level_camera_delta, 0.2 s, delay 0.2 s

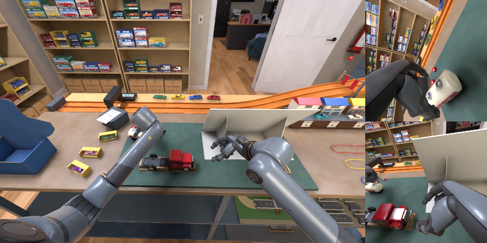R 127 473 370, -67 74 5, 21 11 97, 25, tips 17 18 124, 26 75 125, 6 44 75, -13 40 66. L -228 520 565, -52 85 9, -5 8 -100, 50, tips 17 -1 124, 28 -91 125, 6 -44 75, -13 -40 66. Base. Camera 617, 0 65 76, 100 0 0

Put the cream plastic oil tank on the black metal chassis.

R500500500500500500499t500500500i501500500m500500500r500500500 L501515500501501500494t500495500i499506500m500500500r500500500 B500500500
